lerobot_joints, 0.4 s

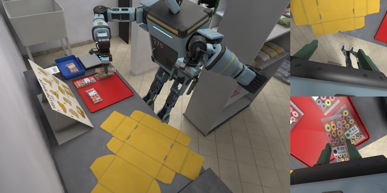R joints 105 41 -97 108 86 -83 96, 450 -175 951, 0 0 -100, -47 -88 0, 42. L joints 116 81 -68 132 103 -104 53, 337 356 1157, 21 -1 -98, -1 -100 1, 110. Torso joints 475. Base. Camera 916 718 1734, -48 -50 -72, -77 63 9
{"right_j1.pos": 104.6, "right_j2.pos": 40.8, "right_j3.pos": -96.5, "right_j4.pos": 108.4, "right_j5.pos": 85.5, "right_j6.pos": -82.7, "right_j7.pos": 96.0, "right_grip.pos": 38, "left_j1.pos": 116.5, "left_j2.pos": 81.1, "left_j3.pos": -68.4, "left_j4.pos": 132.5, "left_j5.pos": 103.1, "left_j6.pos": -103.7, "left_j7.pos": 52.6, "left_grip.pos": 100, "t1.pos": 475.1, "forward.pos": 0.0, "left.pos": 0.0, "turn_left.pos": 0.0}

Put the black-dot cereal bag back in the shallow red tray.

{"right_j1.pos": 104.5, "right_j2.pos": 22.2, "right_j3.pos": -96.2, "right_j4.pos": 99.7, "right_j5.pos": 85.9, "right_j6.pos": -82.9, "right_j7.pos": 89.1, "right_grip.pos": 32, "left_j1.pos": 116.6, "left_j2.pos": 81.1, "left_j3.pos": -68.3, "left_j4.pos": 132.5, "left_j5.pos": 103.3, "left_j6.pos": -103.8, "left_j7.pos": 52.6, "left_grip.pos": 100, "t1.pos": 474.1, "forward.pos": 0.0, "left.pos": -0.1, "turn_left.pos": 0.0}
